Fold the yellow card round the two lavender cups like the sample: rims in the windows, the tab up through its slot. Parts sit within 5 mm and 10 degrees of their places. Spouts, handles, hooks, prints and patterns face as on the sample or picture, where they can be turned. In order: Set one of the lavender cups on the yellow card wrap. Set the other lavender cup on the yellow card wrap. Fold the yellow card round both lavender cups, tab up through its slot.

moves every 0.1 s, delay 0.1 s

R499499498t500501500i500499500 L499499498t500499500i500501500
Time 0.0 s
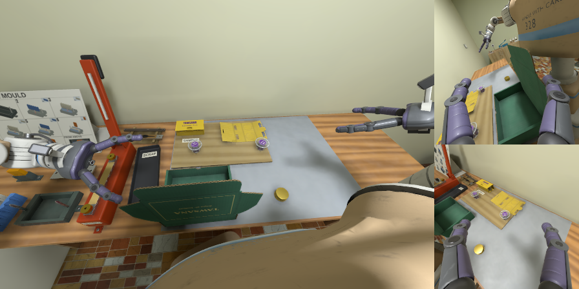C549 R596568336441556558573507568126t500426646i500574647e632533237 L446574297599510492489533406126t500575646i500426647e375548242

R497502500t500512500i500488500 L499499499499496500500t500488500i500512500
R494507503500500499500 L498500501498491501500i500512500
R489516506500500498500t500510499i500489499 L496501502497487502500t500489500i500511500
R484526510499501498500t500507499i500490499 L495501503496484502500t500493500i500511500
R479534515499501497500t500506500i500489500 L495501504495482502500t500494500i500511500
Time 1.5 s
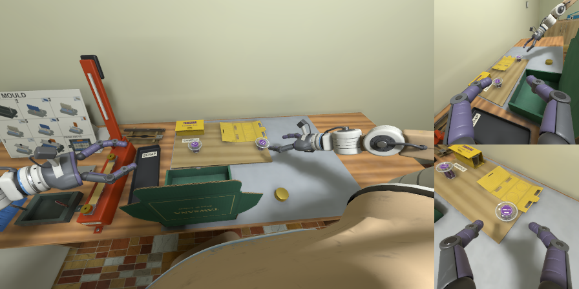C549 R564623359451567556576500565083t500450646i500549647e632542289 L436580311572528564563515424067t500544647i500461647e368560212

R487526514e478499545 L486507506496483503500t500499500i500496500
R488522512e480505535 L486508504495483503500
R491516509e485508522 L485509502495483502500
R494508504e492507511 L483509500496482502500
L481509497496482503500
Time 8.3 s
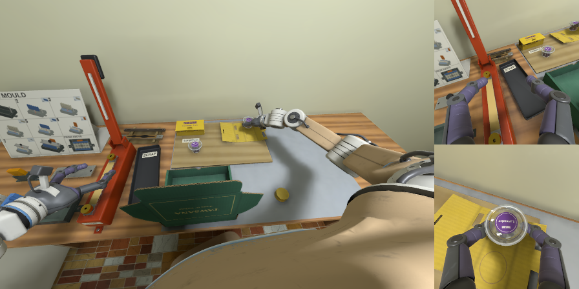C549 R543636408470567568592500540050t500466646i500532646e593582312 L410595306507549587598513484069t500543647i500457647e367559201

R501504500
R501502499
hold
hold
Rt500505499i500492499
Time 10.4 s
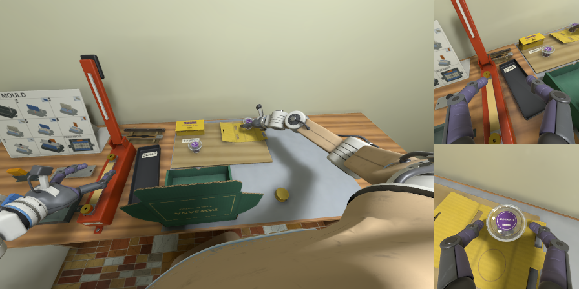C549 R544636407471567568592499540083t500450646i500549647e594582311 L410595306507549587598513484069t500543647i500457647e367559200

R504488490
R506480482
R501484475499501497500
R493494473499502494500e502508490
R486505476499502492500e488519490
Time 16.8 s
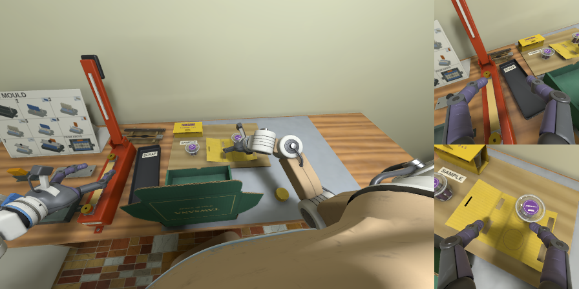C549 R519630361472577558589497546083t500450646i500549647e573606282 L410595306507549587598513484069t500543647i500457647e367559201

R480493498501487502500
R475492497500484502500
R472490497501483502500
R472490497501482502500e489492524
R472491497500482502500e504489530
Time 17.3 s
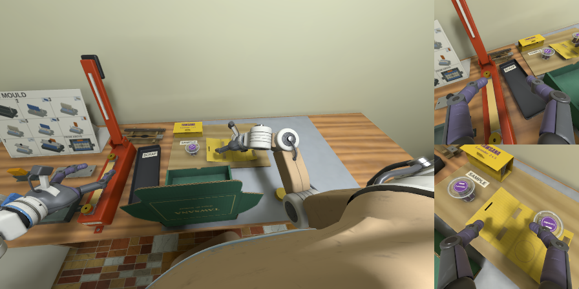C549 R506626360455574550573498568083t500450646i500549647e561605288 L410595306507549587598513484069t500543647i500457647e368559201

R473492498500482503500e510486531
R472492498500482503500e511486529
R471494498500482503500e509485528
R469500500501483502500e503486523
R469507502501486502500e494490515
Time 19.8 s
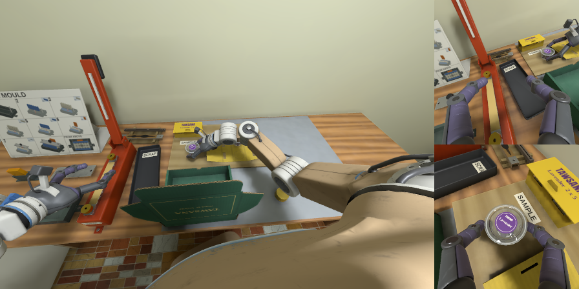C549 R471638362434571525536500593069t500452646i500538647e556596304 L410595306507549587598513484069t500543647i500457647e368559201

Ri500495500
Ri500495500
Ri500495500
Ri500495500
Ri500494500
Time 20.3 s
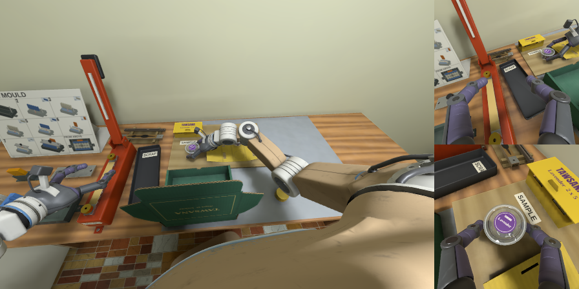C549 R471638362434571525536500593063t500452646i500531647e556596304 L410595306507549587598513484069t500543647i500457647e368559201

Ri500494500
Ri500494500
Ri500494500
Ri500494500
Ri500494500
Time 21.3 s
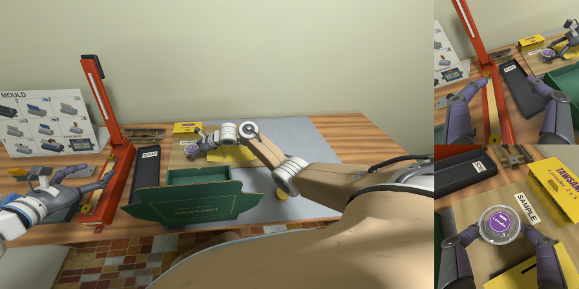C549 R471638362434571525536500593051t500455646i500522647e556596304 L410595306507549587598513484069t500543647i500457647e368559201

R501492499
R501485500t500506500
R502474500
R503466499
R512464498500503500500
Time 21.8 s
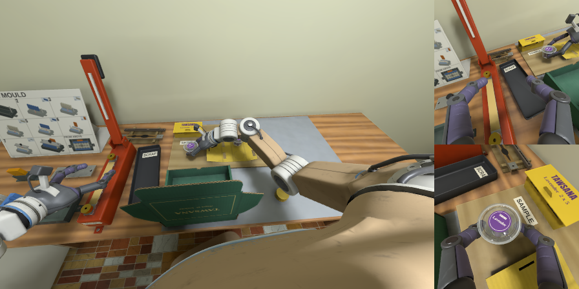C549 R471630362434571526536500593049t500455646i500520647e555595306 L410595306507549587598513484069t500543647i500457647e368559201

R523468497500506500500
R539480496500510500500e519504498
R552490496500513500500e537505496
R557497496499514500500e550501496
R558499495499515500500e559495496
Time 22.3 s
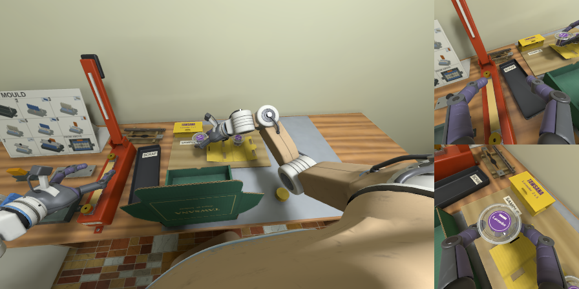C549 R489619361439570537551499586049t500455646i500520647e570596304 L410594306507549587598513484069t500543647i500457647e368559201

R558499494499515500500e561490494
R556499494500514500500e552491488
R553501495500513500500
R546505495500512500500
R533512497500509500500e517506473
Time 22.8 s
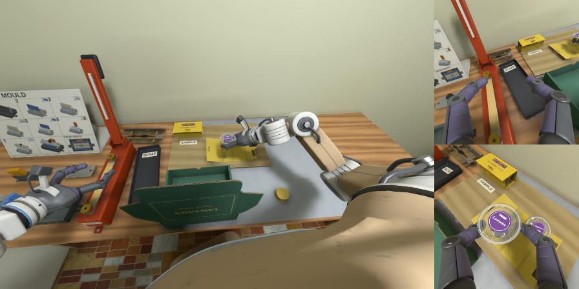C549 R518619360450570551572500570049t500455646i500520647e595593296 L410594306507549587598513484069t500543647i500457647e367559201

R522519498500506500500e505512470
R512525498e498514471
R505526498e495512475
R502522499
R501515499
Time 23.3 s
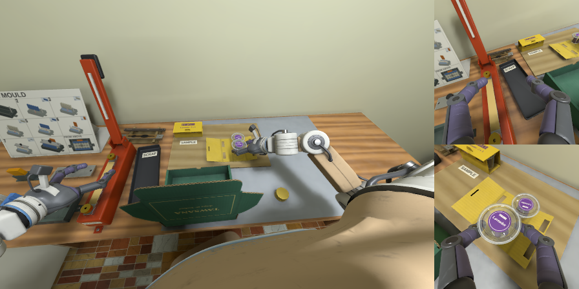C549 R527631359454571554577501564049t500455646i500520647e596599282 L410594306507549587598513484069t500543647i500457647e367559201

R501508499
hold
hold
hold
R502501500500501500500
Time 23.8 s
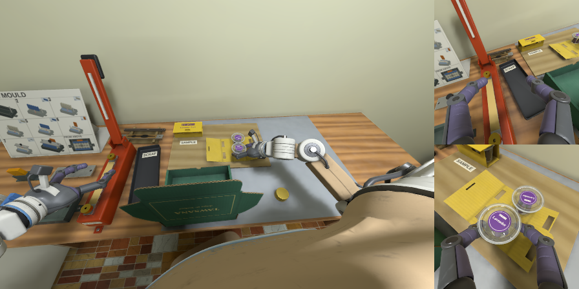C549 R527634359454570554577500564049t500455646i500520647e596600281 L410594306507549587598513484069t500543647i500457647e367559201

R504503501
R505505501
R505505501
R503505501
R502504500
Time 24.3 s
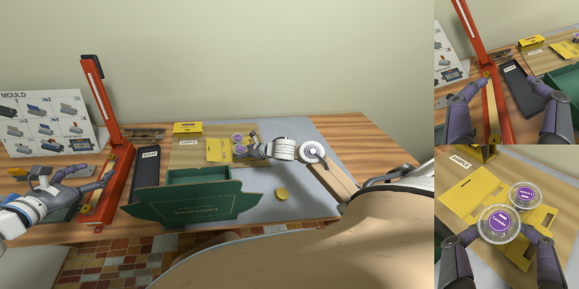C549 R529637360455571555577500564049t500455646i500520647e596600279 L410594306507549587598513484069t500543647i500457647e367559201

R501502499
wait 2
Rt500503500i500495499
Rt500499500i500499500
Rt500498500i500502500
Rt500496500i500504500
Rt500490500i500517500
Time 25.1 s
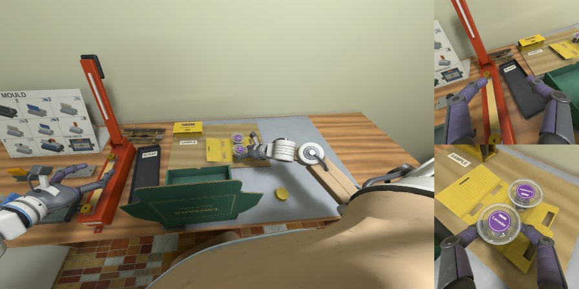C549 R529638360455570555577500564052t500453646i500522647e596600279 L410594306507549587598513484069t500543647i500457647e367559201

Rt500478500i500534500
Rt500488500
Rt500495500
Rt500505500
Rt500507500
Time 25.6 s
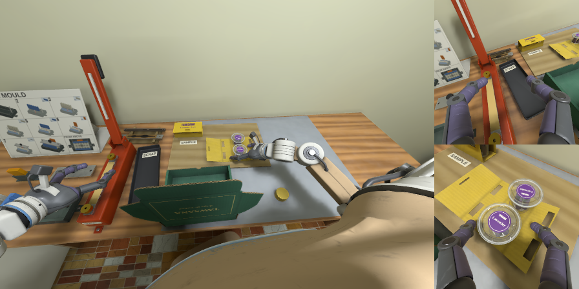C549 R529638360455571555577500564101t500437646i500555647e596600279 L410594306507549587598513484069t500543647i500457647e367559201

hold
hold
R502496497
R504491494
R508483489
R511476485
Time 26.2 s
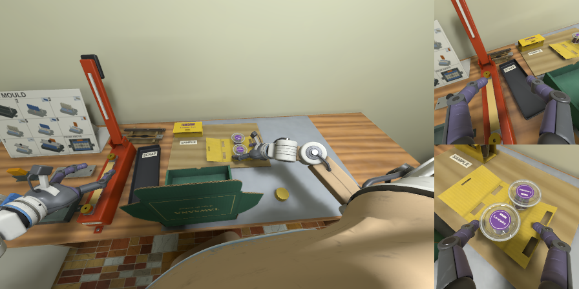C549 R530636359455570555577500564096t500444646i500556647e597600278 L410594306507549587598513484069t500543647i500457647e367559201

R512471485500497500500
R511468487500493500500
R509471491499491500500
R507477494499491500500
R504485497499493500500
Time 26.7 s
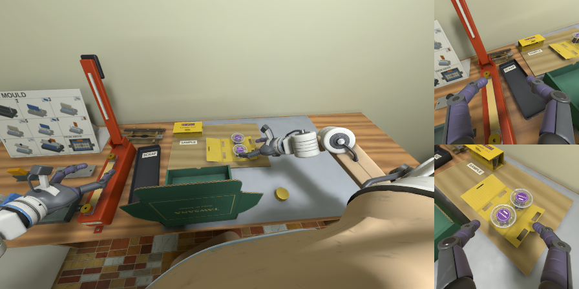C549 R536620352449571549570500572096t500444646i500556647e610589285 L410594306507549587598513484069t500543647i500457647e367559201

R502492498
R500497499500499500500
R500499499
hold
hold
B501500497
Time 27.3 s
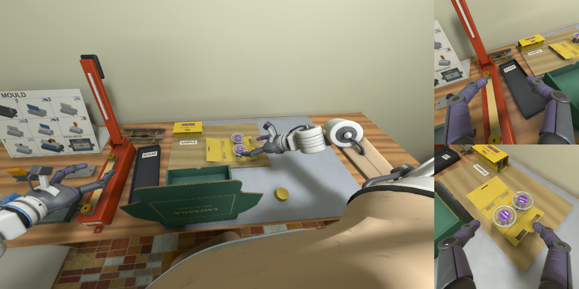C549 R536619352448571548568500574096t500444646i500556647e611587286 L410594306507549587598513484069t500543647i500457647e367559201

B502502487
B505504474
B507506460
B510507449
B512508439
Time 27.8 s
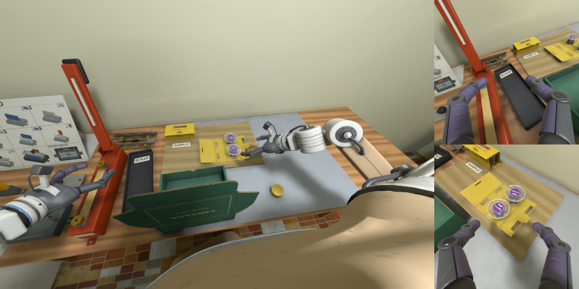C549 R536619352448571548568500574096t500444646i500556647e610587288 L410594306507549587598513484069t500543647i500457647e368559198

B513509431
B514509426
B514510424
B514510425
B513509429
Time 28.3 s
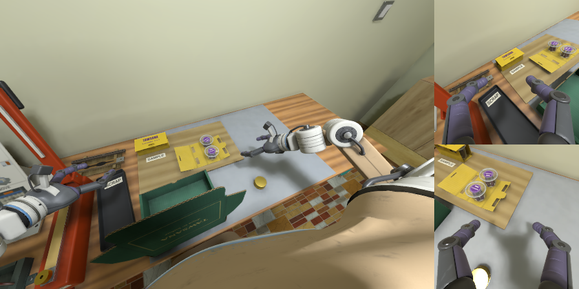C549 R536619352448571548568500574096t500444646i500556647e610587289 L410594306507549587598513484069t500543647i500457647e369559197

B512508437
B510507447
B508506456
B506504469
B503502483
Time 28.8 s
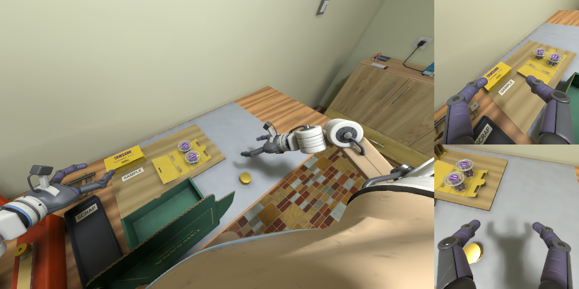C549 R536619352448571548568500574096t500444646i500556647e611587286 L410594306507549587598513484069t500543647i500457647e367559201

hold
hold
hold
hold
hold
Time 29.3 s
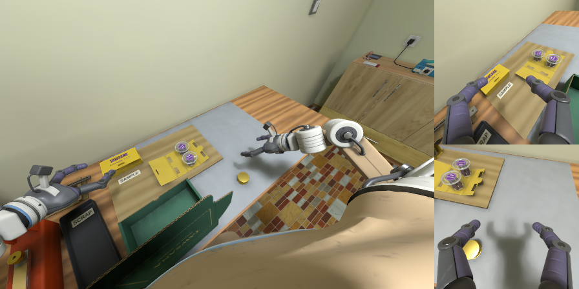C549 R536619352448571548568500574096t500444646i500556647e611587286 L410594306507549587598513484069t500543647i500457647e367559201

R494499499500499500500t500510500i500489500 L502505503499502500500
R486500498500497500500 L505512507497504501500
R475502498500495499500t500509500 L508521514495506502500
R465503497499493499500i500496500 L511528519493508502500
R455503496499491499500t500500501i500491499e475503528 L512532522491510502500
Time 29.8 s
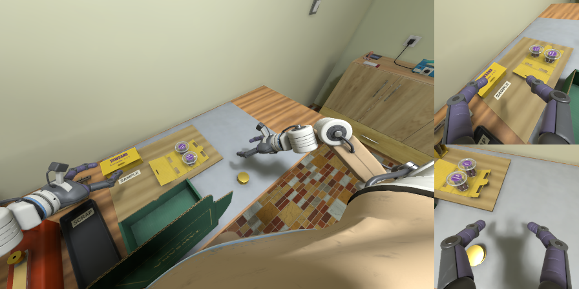C549 R525620351445572543562500578075t500454646i500546647e604590292 L413604312514555582596514475069t500543647i500457647e369564209

R451504495499490499500t500497500i500499500e470503528 L512533522491511502500
R449505495500490499500t500501500e462507525 L513534522491511503500
R448505495500490499500e456509522 L513534522491510503500
R451505496499491499500 L511531518493508502500
R454507497499491499500 L509529514495506501500
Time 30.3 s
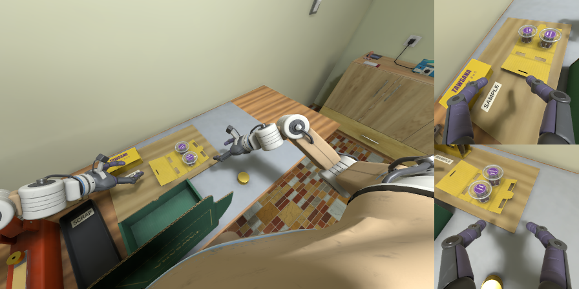C549 R498624348441574532547500588073t500455646i500544647e584593304 L420623324525568569589512455069t500543647i500457647e376570226

R465513499500494499500 L506524508497504501500
R475518501500496500500e476510494 L504521504498502501500
R482522503 L503521502499501501500
R487523504 L502520501
R491520505 L501518500
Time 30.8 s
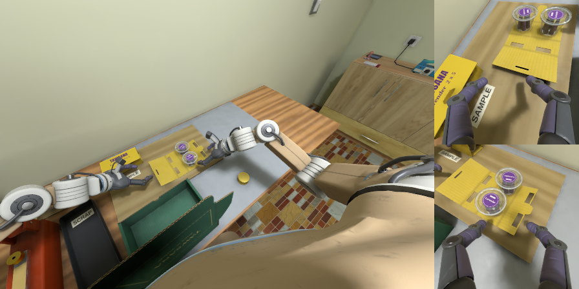C549 R484634349439574527541500591073t500455646i500544647e573597302 L422636327528571565587511451069t500543647i500457647e381575231

R495516505 L501514500
R496512505 L501508499
R497508505
R499504503
hold
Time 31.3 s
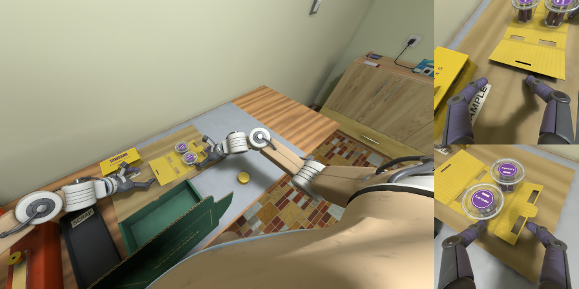C549 R481640352439574528541500591073t500455646i500544647e571598301 L422640327528571565587511451069t500543647i500457647e382577230

L501498499
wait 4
L501498500
hold
hold
hold
R500501499501500499500
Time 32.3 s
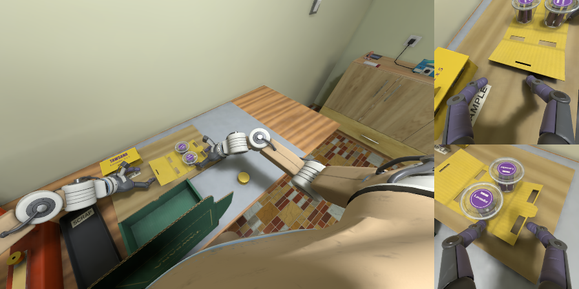C549 R482641352439574528541500591073t500455646i500544647e571598301 L422640327527571565587511451069t500543647i500457647e382577231

R500503499
R500504499501499499500
R500506499502498499500 L501499500
R500507500502495499500 L504499502e501497506
R499508500502492498500 L506497504
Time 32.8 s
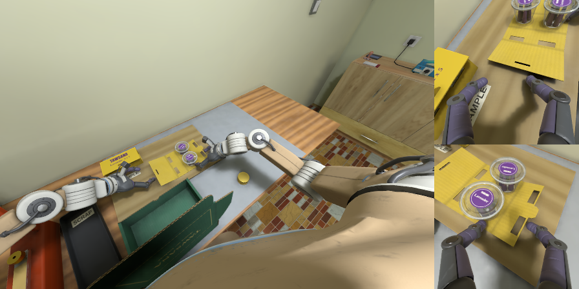C549 R481641353438573527538498592073t500455646i500544647e570598303 L423640328527571565587511451069t500543647i500457647e382577232

R498507500505491496500 L507493505500501500500
R498505498510492495500 L507488505
R499504497512493495500 L507483505
R499504497513494495500 L507480505t500500499
R499504497513493495500t500499501 L508480505500501500500
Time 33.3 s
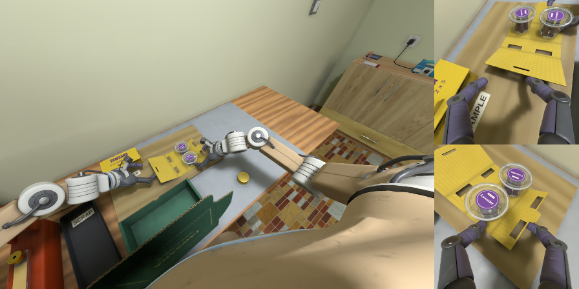C549 R479640353436572528525486596072t500456646i500544647e571597304 L426634331528571565586511451069t500543646i500457647e383574236

R499504497513493496500t500498501 L509481506t500501499
R499504497513493497500 L510481507500501500500
R499504497513493497500t500496501 L510481508500501500500
R499505498513492498500 L511483508500501500500
R499505498512490498500t500494501 L512484509500501500500t500500501
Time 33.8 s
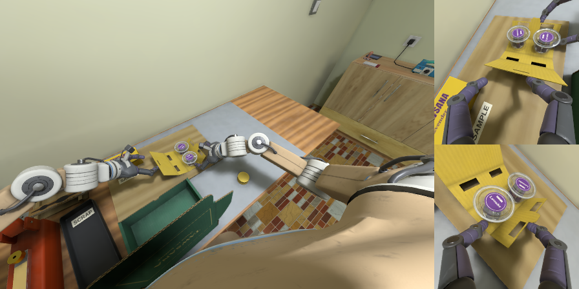C549 R478638352433567532513468594069t500459646i500544647e575597303 L431624335529570565585511449070t500544645i500457647e384571241

R499505498511490498500t500493501 L513485509500502500500
R499505499510490499500t500492501i500501500 L514485510
R499505499509489499500t500490501 L514487510500501500500
R499505499508489499500t500489501 L514488510500501500500
R499506498507489500500t500488501 L515490510
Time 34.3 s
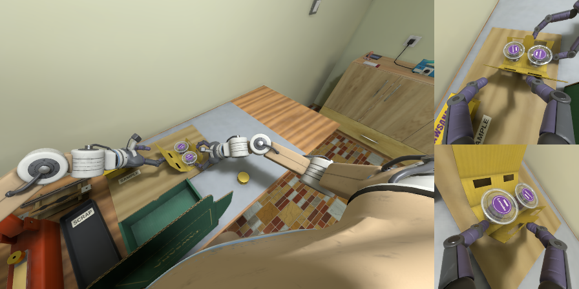C549 R476637351427562528498456590068t500460646i500544647e577595304 L437618340531571564584511447069t500543646i500457647e387569247

R498506498506488500500t500487500 L516490511500501500500t500501500e511492516
R498506498506488500500t500486500 L516492511e512492516
R498506498505488499500t500484500 L516493511500501500500
R498506498504488499500t500484500 L516495511
R497506498503487499500t500483500i500501500 L516496512
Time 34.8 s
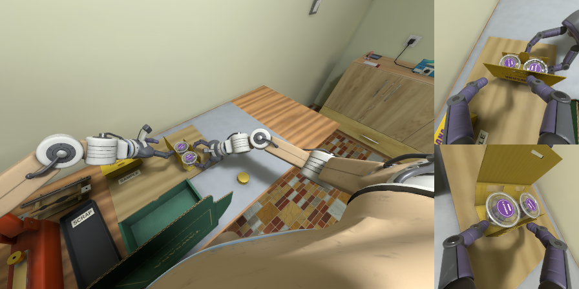C549 R475636351421559517481450585069t500459646i500544647e576592308 L446615346532571563583511445070t500544646i500457647e393566255

R498506498503488499500t500483500 L516498511
R498507497503489499500t500482500 L514499509
R499507497502493499500 L513502508
Rt500481499 L512504508
Rt500484500i500499500 L511507507
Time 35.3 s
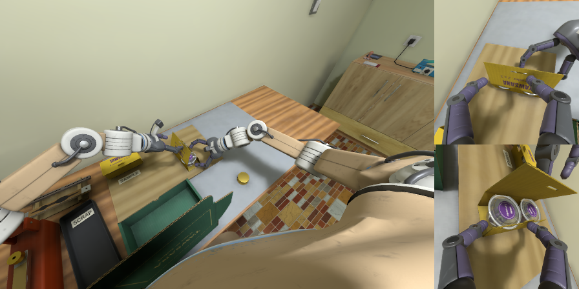C549 R473636351419558504468449579071t500458646i500545647e573588313 L453615352532571563583511445070t500544646i500457647e400565261

Rt500492500i500498500 L509509506t500500499
Rt500494500 L507511504
L506509503
Rt500496501 L503505501
R501506497
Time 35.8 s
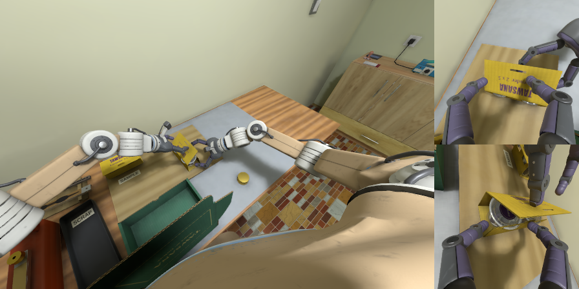C549 R473636350419558504468449580070t500460645i500546646e573588313 L458620355532571563583511445069t500543645i500457647e407567263

Lt500501501
hold
hold
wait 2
L499500499
Ri500497500
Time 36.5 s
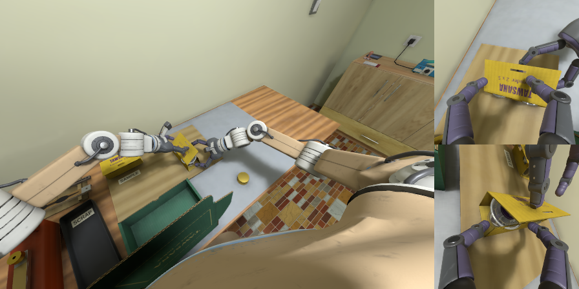C549 R473637350419558504468449580069t500461645i500547647e573588313 L458620355532571563583511445069t500543646i500457647e407567263

hold
L500499499
hold
R500506499 L500500499
R499507500498500496500 L501504500500499500500
R498508502494500493500 L502508501500497500500
R498509503492500492500 L501510503500496500500
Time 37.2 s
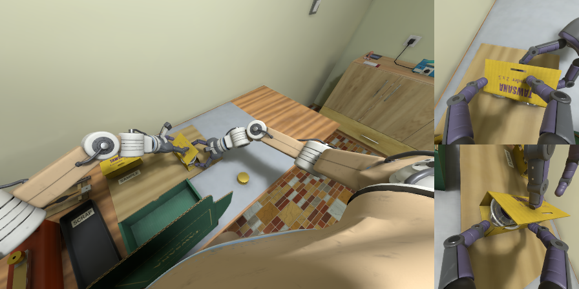C549 R473637351420561502466453581068t500462645i500546646e570586316 L458622356532571563584511446070t500544646i500457647e408568263

R498509502492500492500 L501510502500497500500
R500509500495503494500 L501506501501498501500
R502508499498507496500
R504508499500509498500 Lt500499500
R504507499500508498500 L499500499500500500500
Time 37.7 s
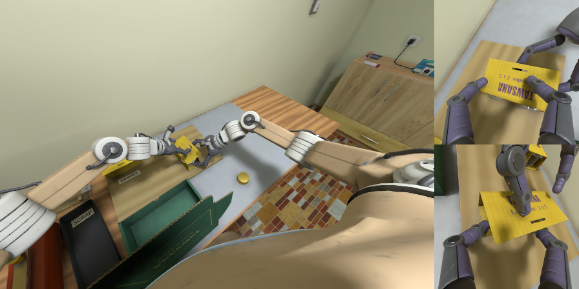C549 R473638352426567498467466588067t500461645i500545646e565584318 L458625357529571565585511449071t500545646i500457647e410570263

R503507499501505498500t500492501
Rt500491501 Lt500498500
R501507498502501499500t500490501 L500498499
R501507498t500489501i500501500
Rt500488501
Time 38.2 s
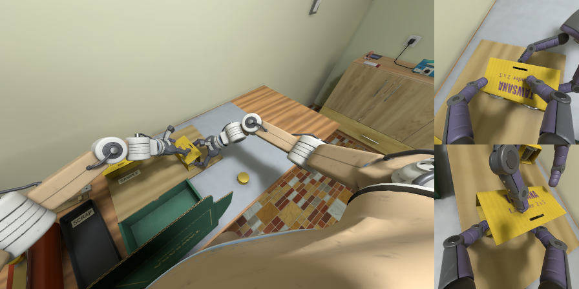C549 R473638352427568503474468591067t500461645i500544646e567586316 L458626357529571564585511449070t500543646i500457647e410570263

Rt500487500
Rt500486500
Rt500485500
Rt500485501 L500499499
Rt500485501 L500501499
R502507496502499499500t500484501 L500502499
